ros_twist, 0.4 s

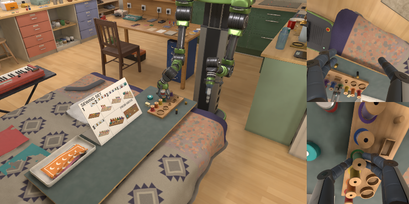R 537 -119 49, -1 9 -100, -27 96 8, 21, tips 0 -19 144, 12 19 146, -12 19 146. L 517 231 177, 1 0 -100, 94 34 1, 100, tips 0 59 146, 12 -58 146, -12 -58 146. Base. Camera 1828 672 1042, -68 -47 -56, -56 83 -1

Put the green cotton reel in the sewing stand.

right_twist: {linear: {x: 0.000, y: 0.000, z: 0.000}, angular: {x: 0.00, y: 0.00, z: 0.00}}
right_gripper: {position: 0.033}
right_thumb: {thumb_x: 0.000, thumb_y: -0.027, thumb_z: 0.002}
right_index: {index_x: 0.000, index_y: 0.026, index_z: 0.002}
right_middle: {middle_x: 0.000, middle_y: 0.026, middle_z: 0.002}
left_twist: {linear: {x: 0.000, y: 0.000, z: 0.000}, angular: {x: 0.00, y: 0.00, z: 0.00}}
left_gripper: {position: 0.100}
left_thumb: {thumb_x: 0.000, thumb_y: 0.000, thumb_z: 0.000}
left_index: {index_x: 0.000, index_y: 0.000, index_z: 0.000}
left_middle: {middle_x: 0.000, middle_y: 0.000, middle_z: 0.000}
cmd_vel: {linear: {x: 0.000, y: 0.000}, angular: {z: 0.000}}
